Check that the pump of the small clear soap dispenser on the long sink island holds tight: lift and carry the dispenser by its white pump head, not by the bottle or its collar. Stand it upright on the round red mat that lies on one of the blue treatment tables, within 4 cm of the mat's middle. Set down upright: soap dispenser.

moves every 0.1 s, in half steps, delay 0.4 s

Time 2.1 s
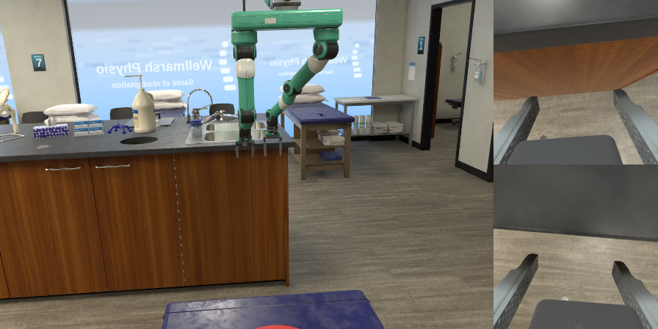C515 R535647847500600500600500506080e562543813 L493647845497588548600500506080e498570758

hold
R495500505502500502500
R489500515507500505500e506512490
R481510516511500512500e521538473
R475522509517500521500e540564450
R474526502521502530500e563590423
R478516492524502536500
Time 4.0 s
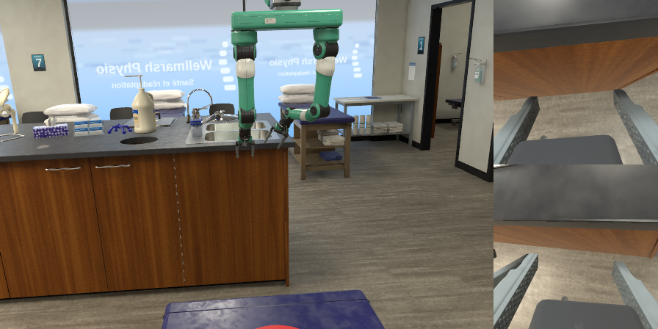C515 R534626849453577543588546513080e595570771 L493647845497588548600500506080e498570758

R550410616541498489500
R550416618538498486500
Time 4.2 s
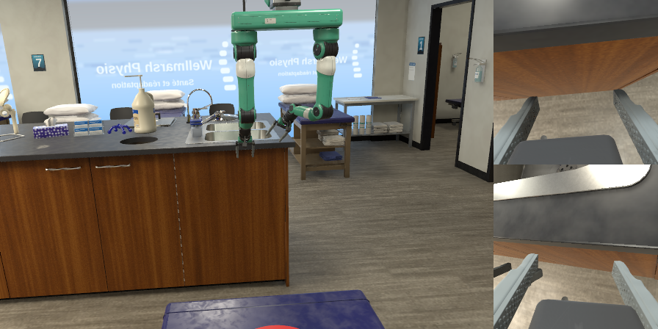C515 R538616854450570551586548519080e597570769 L493647845497588548600500506080e498570758

R552420620537498482500
R554424619535496480500
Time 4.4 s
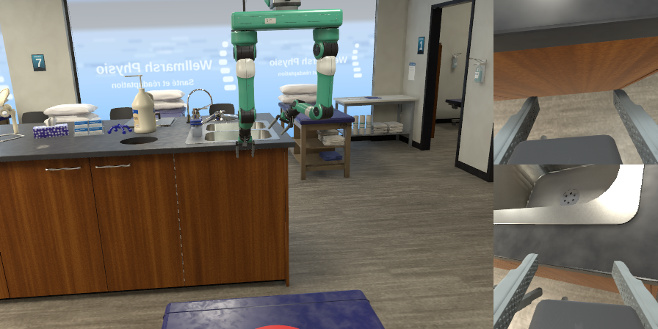C515 R541607862450564558586545525080e596570771 L493647845497588548600500506080e498570758

R554426619532496479500
R556426619532496477500
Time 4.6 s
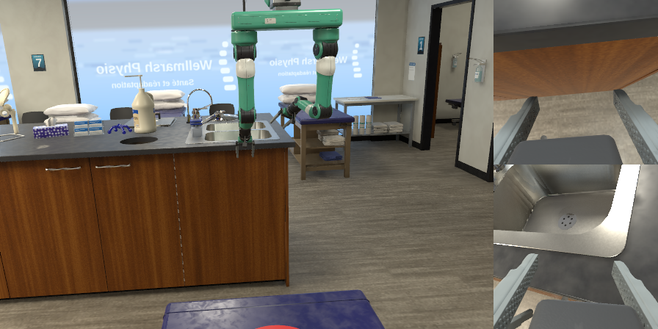C515 R545600871451558564587540530080e595570776 L493647845497588548600500506080e498570758

R556424617530498477500
R557424614529498475500
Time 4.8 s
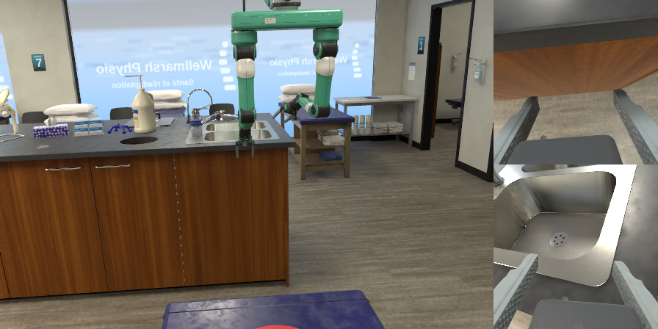C515 R548595879452555568588534534080e594569778 L493647845497588548600500506080e498570758

R553430603526498478500
R545442584521498481500
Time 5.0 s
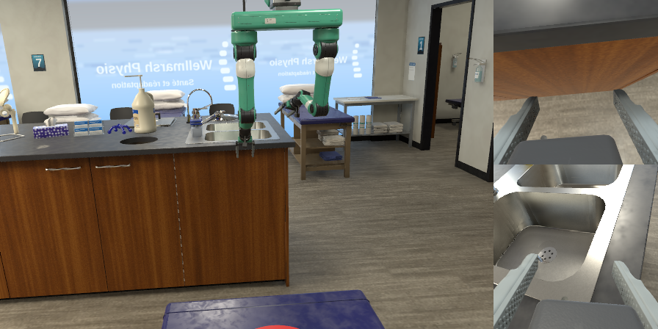C515 R552589888454551573589526538080e594568785 L493647845497588548600500506080e498570758

R533460556514498487500
R519478531
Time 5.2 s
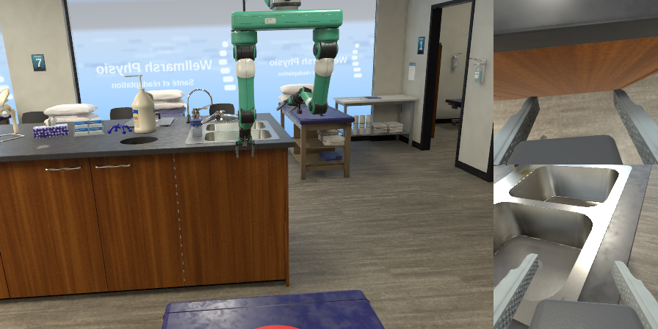C515 R558582900457547577590515541080e594565795 L493647845497588548600500506080e498570758

R507490513
hold
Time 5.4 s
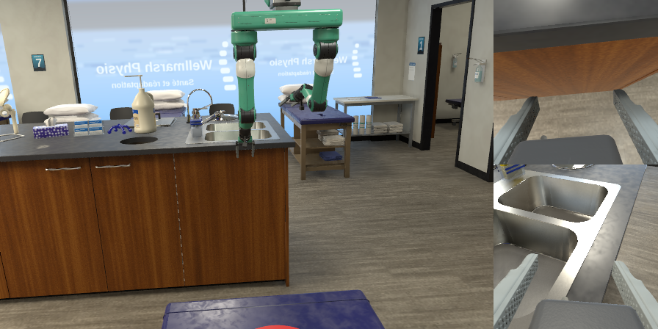C515 R561578906459545579590508542080e594563798 L493646845497588548600500506080e498570758

hold
R500500500
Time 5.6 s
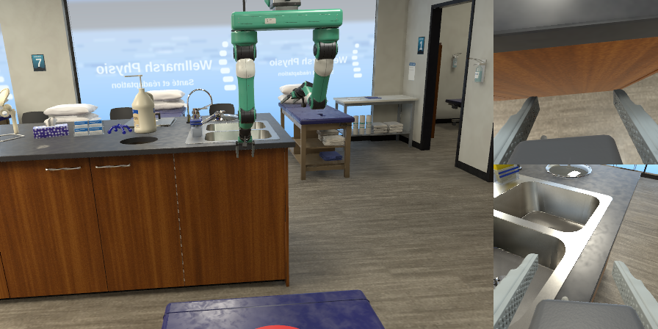C515 R564574912460543581590502543080e595561803 L493647845497588548600500506080e498570758

B500500501
B502499509
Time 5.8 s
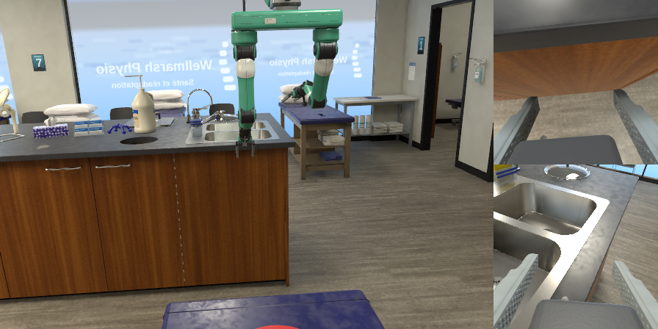C515 R565573914460542582590500544080e595560804 L493647845497588548600500506080e498570758

B505498522
B509498537
B512497550
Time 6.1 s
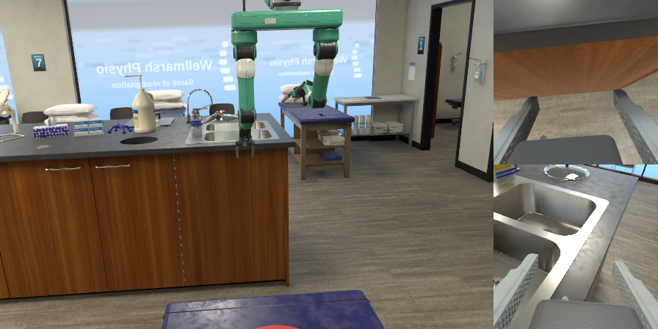C515 R565572914460542582590500544080e595560804 L493647845497588548600500506080e498570758

B515496560
B516495567
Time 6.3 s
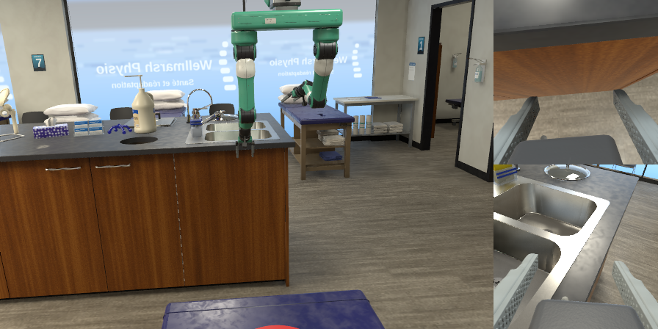C515 R564572914460542581590500544080e594560805 L492647844497588548600500507080e498570758

B517496572
B517496573
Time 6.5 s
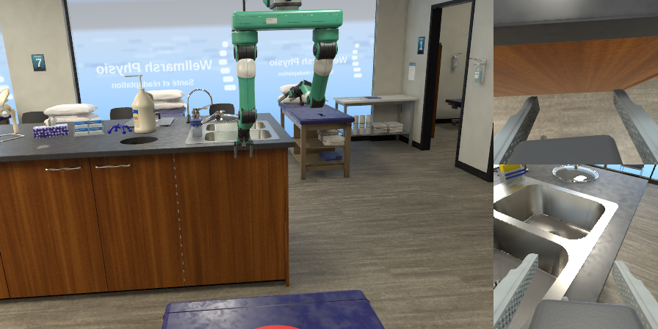C515 R554572917454542578586500550080e591560812 L487647843493588547599500514080e500570757

B517496571
B516496566
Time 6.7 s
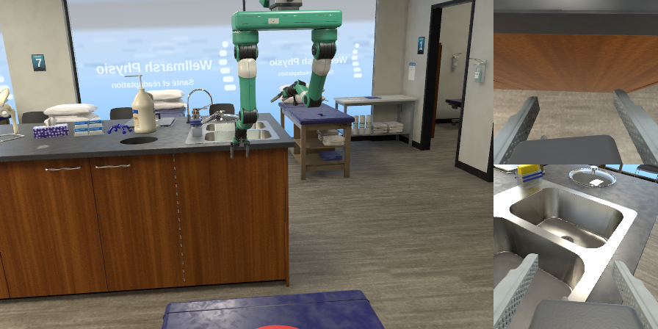C515 R544572920449542575583500556080e589560816 L482647841490588547598500521080e500570756

B514496557
B511497546
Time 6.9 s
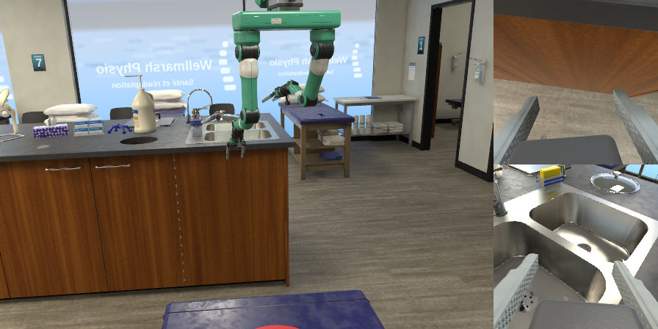C515 R528572922441542569576500565080e584560824 L475647837485588546595500531080e502570755

B507498533
B504499519
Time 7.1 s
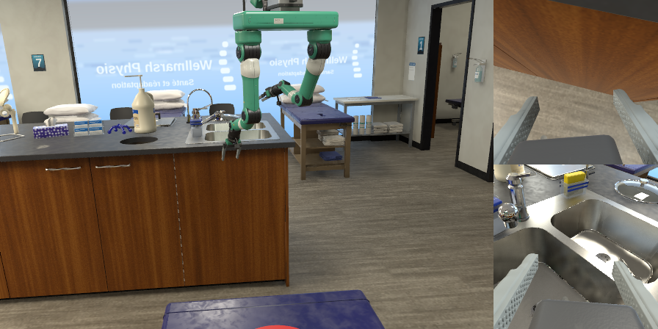C515 R508572923432542561567500574080e575560834 L467647831479588543590500544080e505570753

B503498509
B506493512
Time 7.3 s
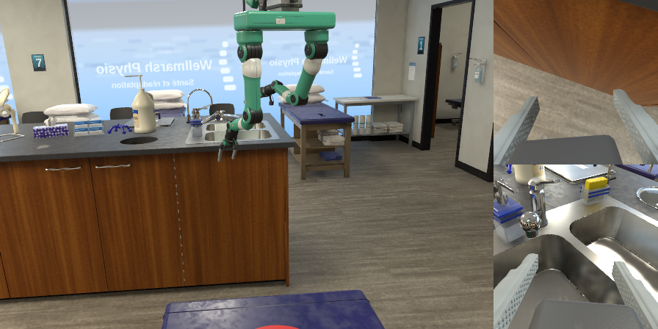C515 R498572922429542556562500579080e572560837 L463646828476588542587500549080e506570753

B512486525
B520479540
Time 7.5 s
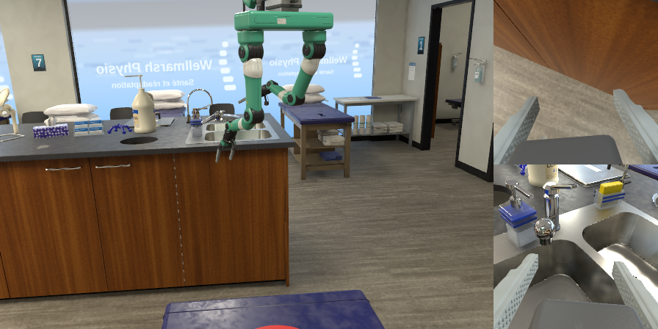C515 R490572921426542552557500582080e569560840 L460646825474588540584500554080e507570753

B527473552
B532468562
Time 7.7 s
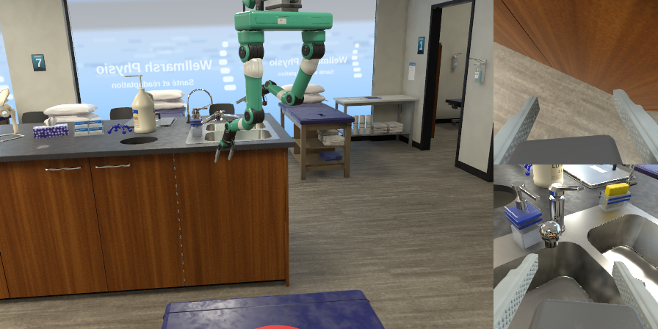C515 R487572921425542551556500583080e568560841 L459647824473588540583500555080e507570753

B535464569
B537463573
